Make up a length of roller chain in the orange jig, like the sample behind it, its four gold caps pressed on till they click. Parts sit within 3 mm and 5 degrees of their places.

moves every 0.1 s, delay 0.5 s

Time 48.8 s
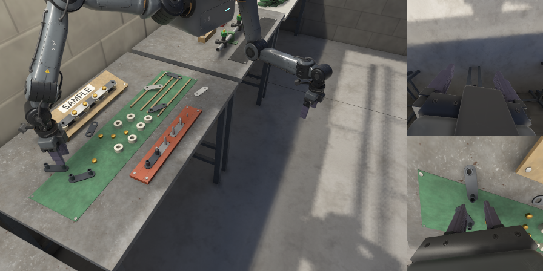C545 R367706420505600498501502600040e397584471 L628729521500600500435500424094e567684587

R500500500
R500501500
R500504500
R500508500
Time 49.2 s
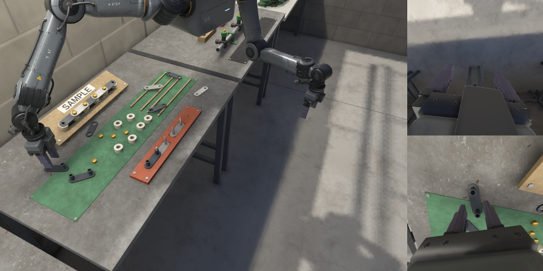C545 R363709420506600497503502600040e396588470 L628729521500600500435500424094e567684587

R501515500
R501520500
R501517500
R500512499
R500506500
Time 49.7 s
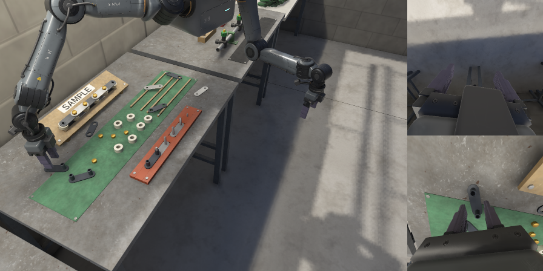C545 R363710420506600497503502600040e397589469 L628729521500600500435500424094e567684587

hold
hold
R500500500500500500460
hold
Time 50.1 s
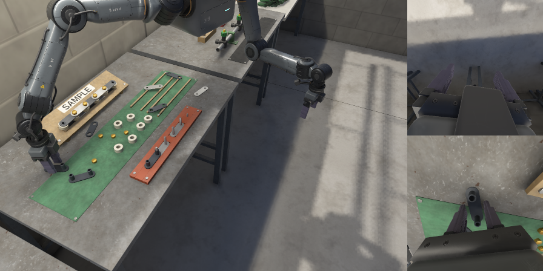C545 R364718420506600498503502600040e397595467 L628729521500600500435500424094e567683587

hold
hold
hold
hold
hold
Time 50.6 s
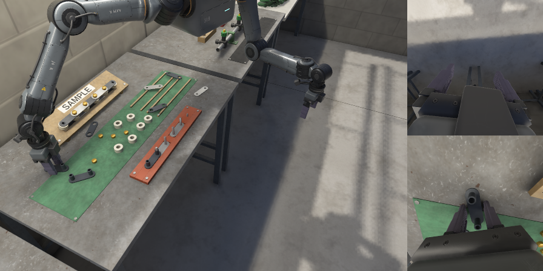C545 R364719420505600498503502600034e397595467 L628729521500600500435500424094e567684587

hold
R503493501
R508485503500499500500
R523483508500494501500
R539485513500489501500
R548489516500486500500e499474514
R549493517500484500500
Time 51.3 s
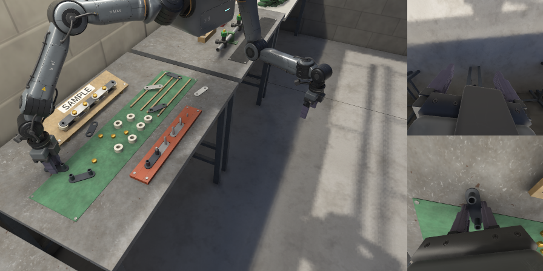C545 R364718420506600498503502600030e397594467 L628729521500600500435500424094e567684587

R549494518500482500500
R550494518500482500500
R550494517500482500500
R549494517500483501500
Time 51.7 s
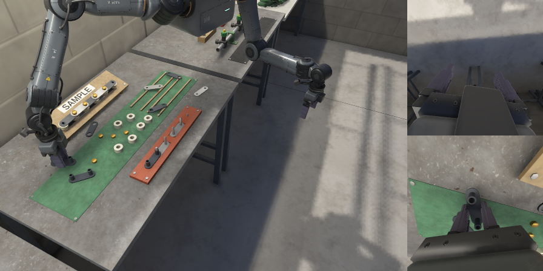C545 R379711426504600498489503599030e396582473 L628729521500600500435500424094e567684587

R549494517500483501500
R550494517500482500500e502495500
R550494518500482500500
R550494517500483501500
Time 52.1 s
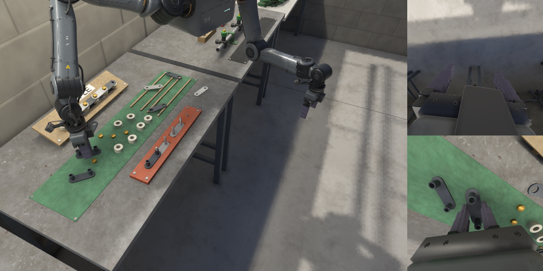C545 R398709433504600498465503594030e398574475 L628729521500600500435500424094e567684587

R549494517501483501500
R549494517500482501500
R549494518500482501500
R549494518501483501500
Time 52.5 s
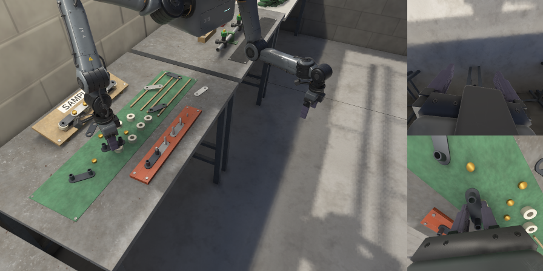C545 R420706441503600499441503581030e399571475 L628729521500600500435500424094e567684587

R549494517501485501500
R546496515500488501500
R534501511500493500500
R521505507500497500500
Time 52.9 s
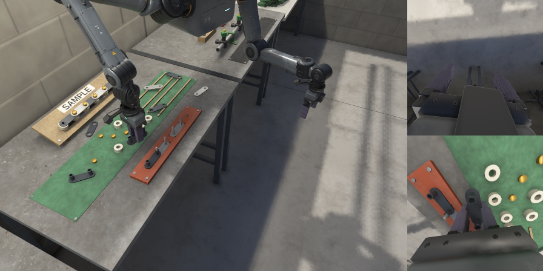C545 R442703450501600499421501561030e402574469 L628729521500600500435500424094e567684587

R510506504
R503505501
hold
R499500500
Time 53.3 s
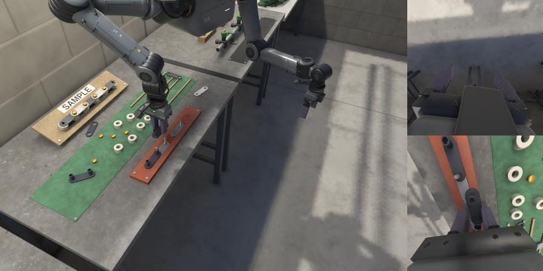C545 R463702457500600500410500543030e406586459 L628729521500600500435500424094e567684587

hold
hold
R500501499
R500504499501499500500
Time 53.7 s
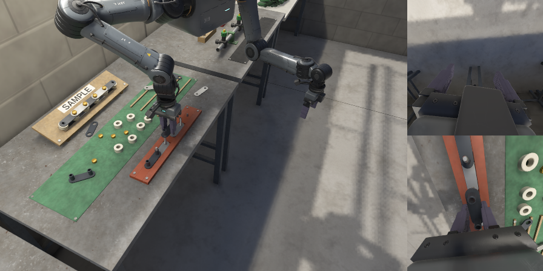C545 R467704459500600500409500542030e408590456 L628729521500600500435500424094e567684587

R499510500
R499516500500500500500
R500520500
R500521500
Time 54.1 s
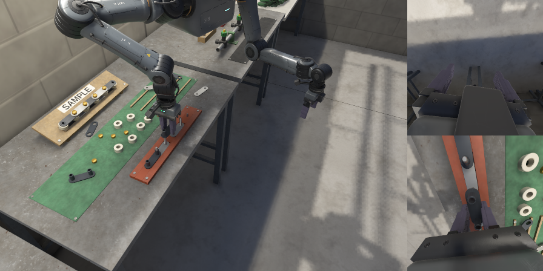C545 R466704459500600500409500542030e407590456 L628729521500600500435500424094e567684587

R500516500
R500509500
R500504500
hold
